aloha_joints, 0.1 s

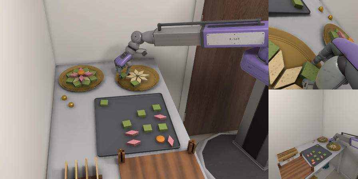R joints 49 78 227 34 -58 -66, 611 -501 842, 0 0 -100, 100 6 0, 14, tips 15 21 122, 15 66 123, 7 32 70, -8 29 64, -17 31 57. Torso joints 696. Camera 1209 662 1753, -40 -68 -61, -87 49 2
[0.858, 1.353, 0.227, 0.597, -1.016, -1.157, 0.15, 0.015, 0.021, 0.122, 0.015, 0.066, 0.123, 0.007, 0.032, 0.070, -0.008, 0.029, 0.064, -0.017, 0.031, 0.057, 0.696]

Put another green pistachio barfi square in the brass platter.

[0.860, 1.353, 0.227, 0.601, -1.019, -1.157, 0.00, 0.016, 0.026, 0.121, 0.016, 0.062, 0.122, 0.007, 0.033, 0.070, -0.008, 0.028, 0.063, -0.017, 0.031, 0.058, 0.696]
